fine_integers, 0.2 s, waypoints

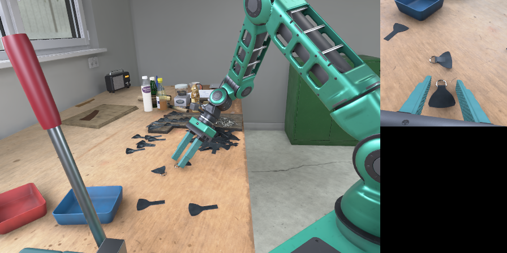R 820 146 21, 8 67 -74, 99 -12 0, 55. Camera 85 515 460, 81 -47 -35, -52 -85 -5
81964,14645,2091,-19097,-16933,-7348,5504

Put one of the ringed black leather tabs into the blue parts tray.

81961,14647,2110,-19098,-16949,-7364,1504
